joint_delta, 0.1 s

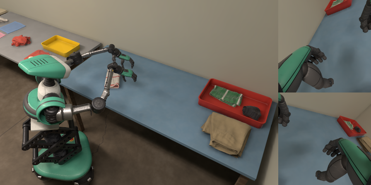R joints 98 6 -63 71 34 -88 64, 692 48 135, 12 8 -99, 98 -15 11, 58, tips 15 10 124, 21 83 125, 4 83 125, -13 84 122, -28 85 109. L joints 98 43 -63 74 72 -65 15, 729 216 131, 8 -12 -99, -96 25 -10, 58, tips 15 -10 125, 21 -83 126, 4 -83 125, -12 -84 122, -28 -86 109. Torso joints 122. Base. Camera 327 -1304 1296, 23 69 -68, 94 -34 -3

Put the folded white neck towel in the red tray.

R500500500499500501499501i500500500m500501500r500500500l500500500 L501498499498499500500501t500500500i500500500m500500501r500500500l500500500 B487529490
